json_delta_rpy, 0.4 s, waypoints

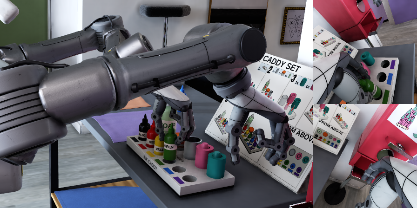R 467 -527 184, 0 0 -100, 97 -26 0, 56, tips 13 15 134, 25 86 135, 7 87 135, -11 44 71. L 473 -204 95, 0 -2 -100, -72 70 -1, 25, tips 15 -29 134, 26 -70 135, 7 -70 135, -11 -46 60. Base. Camera -56 -1136 525, 44 85 -31, 90 -44 6

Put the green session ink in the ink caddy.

{"right": {"position": {"x": 0.3, "y": 0.1, "z": -0.1}, "thumb": {"thumb_x": 0.1, "thumb_y": -0.4, "thumb_z": -0.1}, "index": {"index_x": 0.5, "index_y": 0.3, "index_z": 0.0}, "ring": {"ring_x": 0.0, "ring_y": 0.4, "ring_z": -0.5}}, "left": {"position": {"x": 0.8, "y": 0.2, "z": -7.5}, "rotation": {"roll": 1.2, "pitch": -0.2, "yaw": 0.0}, "grip": 0.10, "thumb": {"thumb_x": 2.0, "thumb_y": -16.9, "thumb_z": -4.8}, "index": {"index_x": -1.5, "index_y": 8.8, "index_z": -2.6}, "middle": {"middle_x": -0.3, "middle_y": 8.0, "middle_z": -3.0}, "ring": {"ring_x": 0.0, "ring_y": 0.2, "ring_z": 0.2}}}
